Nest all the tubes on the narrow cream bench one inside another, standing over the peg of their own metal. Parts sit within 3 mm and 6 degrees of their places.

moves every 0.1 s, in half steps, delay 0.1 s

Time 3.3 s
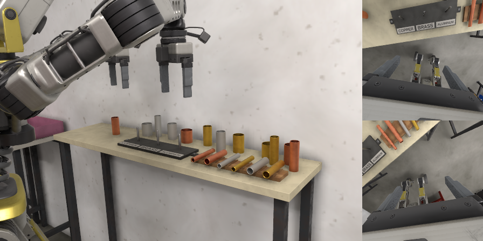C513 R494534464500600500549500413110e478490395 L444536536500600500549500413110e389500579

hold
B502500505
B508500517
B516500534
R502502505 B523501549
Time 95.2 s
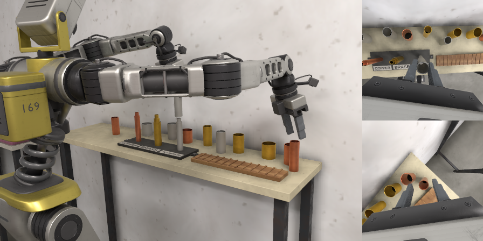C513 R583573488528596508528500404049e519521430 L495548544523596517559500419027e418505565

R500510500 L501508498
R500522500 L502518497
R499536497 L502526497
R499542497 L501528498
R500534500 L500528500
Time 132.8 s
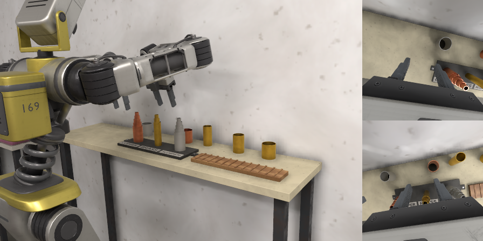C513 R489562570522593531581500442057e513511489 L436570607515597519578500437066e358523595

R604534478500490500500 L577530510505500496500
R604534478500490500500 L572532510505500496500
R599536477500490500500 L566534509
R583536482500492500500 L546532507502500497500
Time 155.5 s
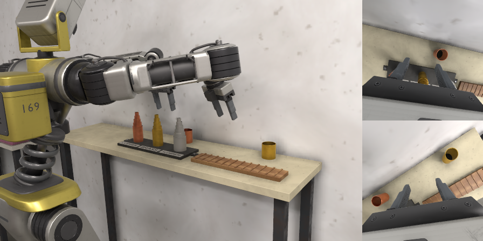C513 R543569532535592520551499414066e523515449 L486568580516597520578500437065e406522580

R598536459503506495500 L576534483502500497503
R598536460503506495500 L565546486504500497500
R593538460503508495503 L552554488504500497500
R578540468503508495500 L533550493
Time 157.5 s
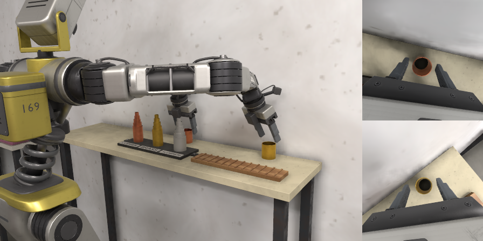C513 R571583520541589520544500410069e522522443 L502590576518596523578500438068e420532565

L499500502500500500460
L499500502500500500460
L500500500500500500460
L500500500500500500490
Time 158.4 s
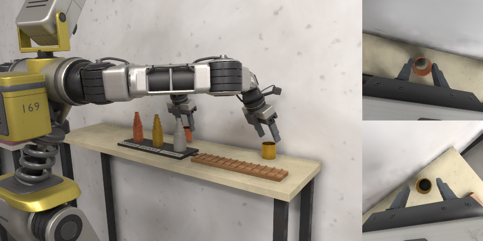C513 R571583520541589520544500410069e522522443 L502585576518596523578500438047e420530566

L501446498
L500464500
L500482500
hold
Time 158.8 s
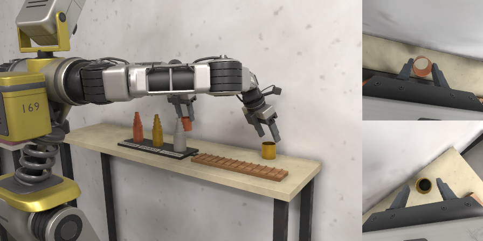C513 R571583520541589520544500410069e522522443 L502576576518596523578500438047e420525567

hold
hold
L491490500
L479478500
L455466503
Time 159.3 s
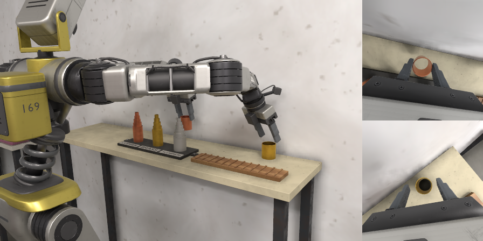C513 R571583520541589520544500410069e522522443 L500575576518596523578500437047e418524569

L432460503
L413458504
L405458502
L402458503
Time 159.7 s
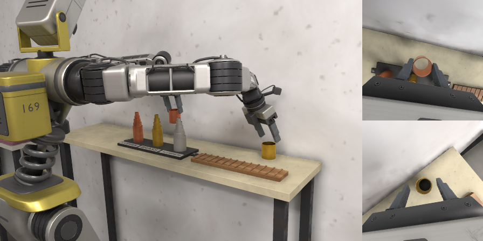C513 R571583520541589520544500410069e522522443 L485567577519595523578500437047e403520582

L402460503499500502500
L402462503
L404462504
L414472503
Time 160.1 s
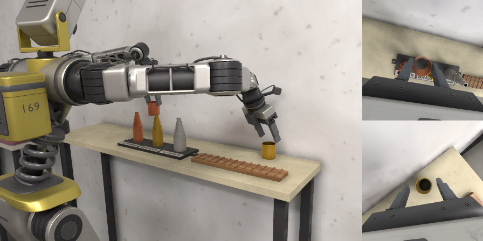C513 R571583520541589520544500410069e522522443 L464558578519596523578500437047e385517591

L430484502
L458506502
L481528501
L496544500
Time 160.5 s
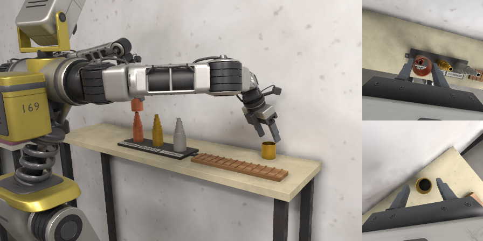C513 R571583520541589520544500410069e522522443 L452557578518596523578500437047e376518593

L500548500
L500536500
L500520500
L498508499
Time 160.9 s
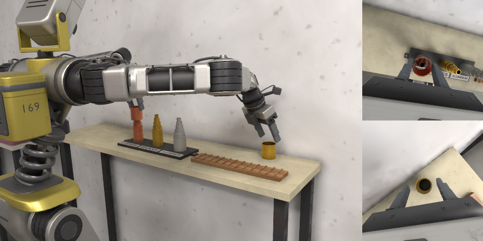C513 R571583520541589520544500410069e522522443 L452565578518596523578500437047e376522594

hold
hold
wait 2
R500508500 L502510501
R500518500 L502520501
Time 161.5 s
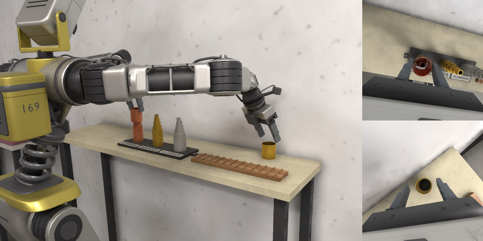C513 R571583520541589520544500410069e522522443 L452566578518596523578500437047e376522594

R500530500e500504504 L502528501
R500532500e501502507 L500528500
R500526500 L499530502
R499516502500500500460 L500532500
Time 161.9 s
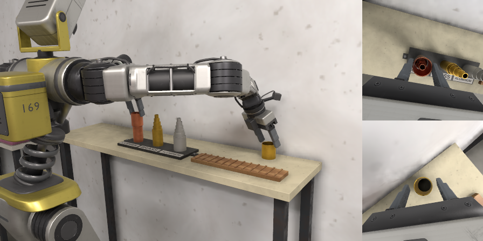C513 R571589520541589520544500410069e523523444 L452572578518596523578500438047e376525594

R499508502500500500460 L500540500
R500502500500500500460 L500546500
R500502500500500500490 L500550500
R500502500500500500490 L500546500
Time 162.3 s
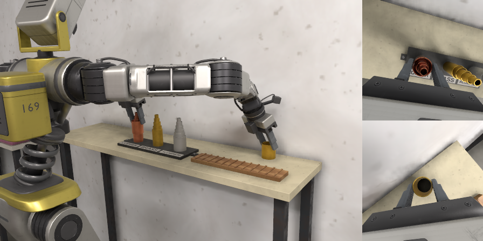C513 R571591520541589520544500410046e523524444 L452581578518596523578500438047e375530594

R500502500500500500490 L500534500
R500500500 L500518500
R500490500
R500474500
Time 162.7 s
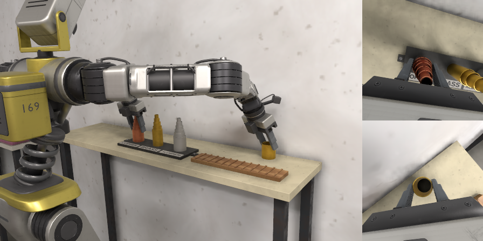C513 R571591520541589520544500410046e523523444 L452588578518596523578500437047e375532593

R500452500 L500500500
R500438500
R500444500
R500462500
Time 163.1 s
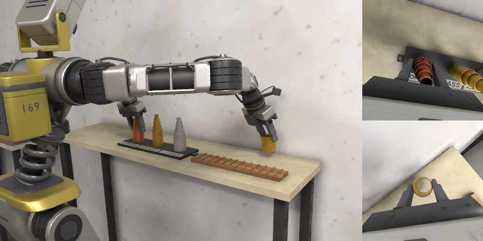C513 R571581520541589520544500410046e522521442 L452588578518596523578500438047e375532593

R500482500
hold
hold
hold
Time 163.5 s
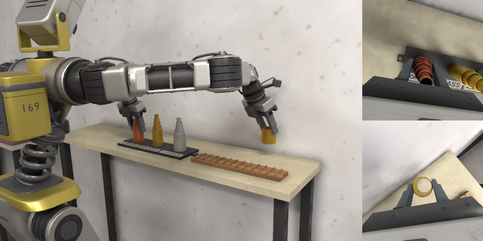C513 R571577520541589520544500410046e522520442 L452588578518596523578500437047e375532593

R499486502 L500500500500500500516
R496466503500498500500
R482440508500496500500 L500498500
R465424513500494500500 L498494499
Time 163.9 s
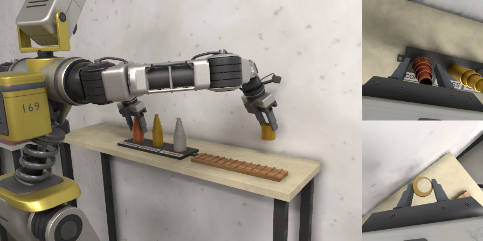C513 R570570521540589521545500411046e522518442 L452588578518596523578500438063e375532593

R443424524500492500500 L498486499
R424436533500492500500 L499476502
R410454539500492500500e499476518 L497458501499500502500
R404470541500492500500e499476522 L494440503
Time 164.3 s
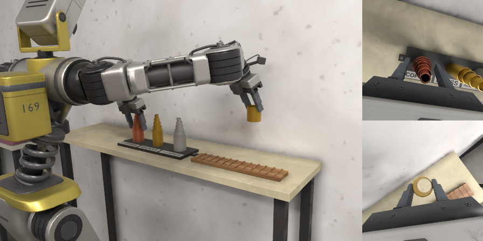C513 R555557527539589523550500414046e522513443 L452582578518596522578500438063e375530594

R402482541500492500500 L485426506496500503500
R400490540500494500500 L476420510
R399494542500494500500 L463424514496500503500
R399496542499492502500 L451432518496500503500
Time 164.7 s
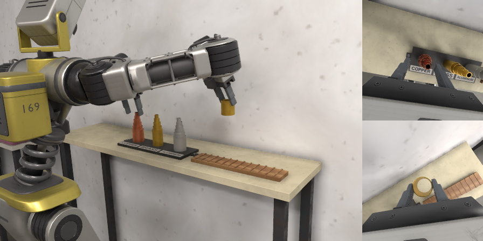C513 R533554536539589525555500416046e522510451 L447566580516597520578500437063e371522595

R399498542499492502500 L440446526496500503500
R399498542500494500500e491478561 L431458530496500503500
R399498542502494501500e485476567 L423470531495500504500
R399496542502494501500 L421480531
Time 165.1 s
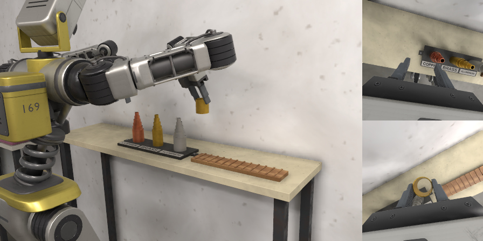C513 R511554545537589527559500419046e520506465 L432556586515597517578499437063e356519595

R399498542500494500500 L420488533498500503500
R399498542500494500500 L420492533498500503500
R401500543500494500500 L418492532496500503500
R402502541500492500500 L418492532
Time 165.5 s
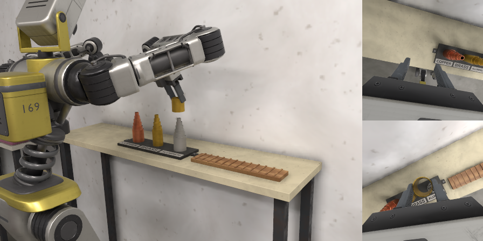C513 R492553553536589528562500421046e516503478 L417554593513598516578500437063e343519593

R412506536500492500500 L420496533498500503500
R429512529 L426500530498500503500
R455524519501496503500 L443506524498500503500
R482534508 L461510517
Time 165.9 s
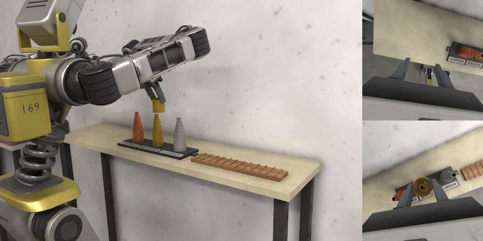C513 R474556561534589530565500424046e507503495 L399554600511598514578500437063e324521586

R497546501 L481510510499500502500
R500552500 L494508503
R500540500
R500522500 L500502500
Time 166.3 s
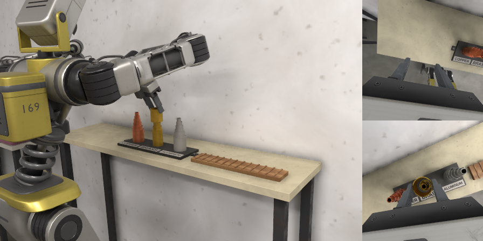C513 R473565561534589530566500425046e507507496 L396555601511598514578500437063e322521585

Re496496503
hold
hold
hold
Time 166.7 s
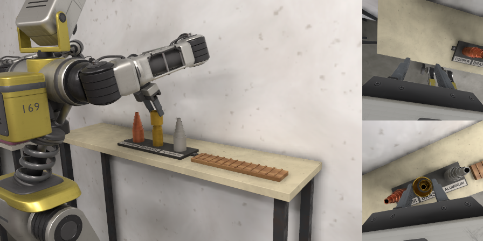C513 R473567561534589530566500425046e507507496 L396555601511599514578500437063e322522585

hold
R499510497501500498500
R499520497499500497500
R499526497
R500526500
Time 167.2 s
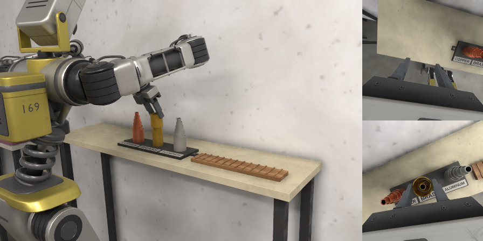C513 R473571561535589530566499425046e507509497 L396555601511598514578500437063e322522585

R500530500
R500534500
R500540500
R499548497
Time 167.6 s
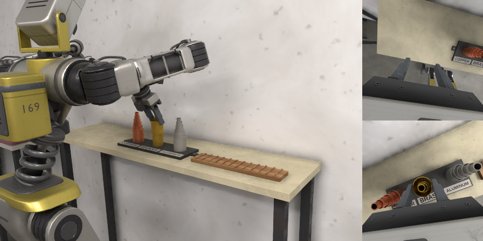C513 R473578561535589529566499425046e507513498 L397555601511598514578500437063e322522585

R498548499
R500546500
R500532500
R501518498
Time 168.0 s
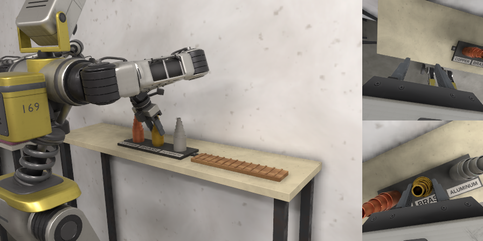C513 R473588561535589530566499425046e507518500 L397555601511598514578500437063e322522585

R500506500
R500502500
hold
hold
R500500500
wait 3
R500500500500500500517
hold
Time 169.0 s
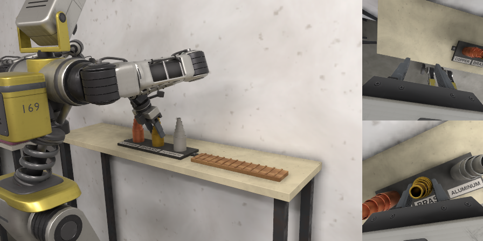C513 R473588561535589530566499425046e507518500 L396555601511598514578500437063e322522585

hold
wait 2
R500498500
R500492500
R500480500
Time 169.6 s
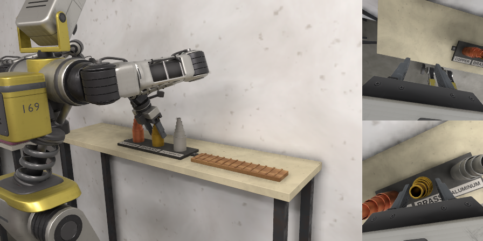C513 R473588561535589530566499425063e507518500 L396555601511598514578500437063e322522585

R500460500
R500432500
R500410500
R500398500
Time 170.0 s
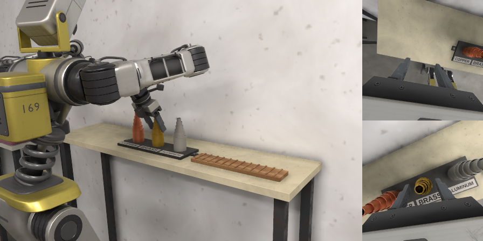C513 R473577561535589530566499425063e507511497 L397555601511598514578500437063e322522585

R498402495500500500503
R495416481
R487434458500500500512
R477456430
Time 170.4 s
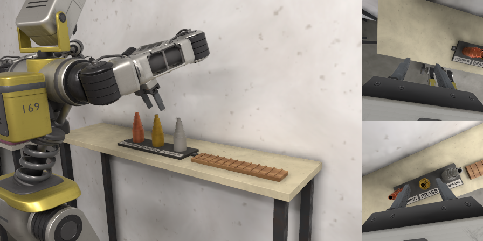C513 R472557558535589530566500425077e507501493 L396555601511599514578500437063e322522585

R472474411498500499510
R469486407
R472492418500502500503
R480496441
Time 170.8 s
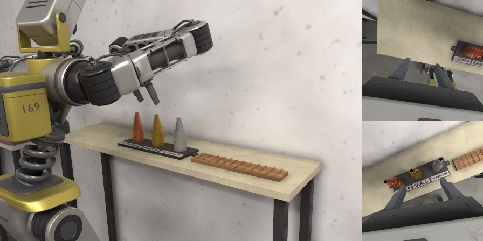C513 R466552540535589530566499425090e509497487 L396555601511598514578500437063e322522585

R488500464
hold
R499500497
R500500500
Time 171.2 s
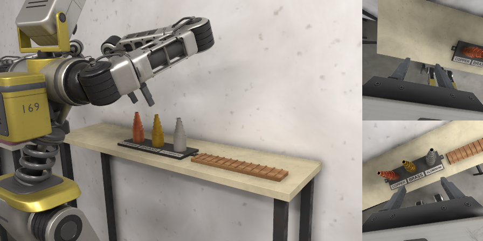C513 R464551533535589530566500424090e510497486 L396555601511598514578500437063e322522585

hold
hold
hold
hold
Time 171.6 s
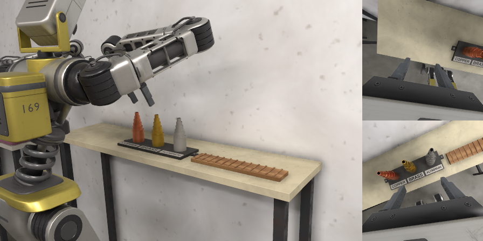C513 R464551533535589530566500424090e510497486 L396555601511598514578500437063e322522585

hold
hold
hold
hold
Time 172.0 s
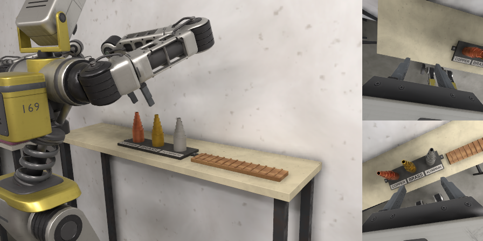C513 R464551533535589530566499424090e510497486 L396555601511598514578500437063e322522585

done
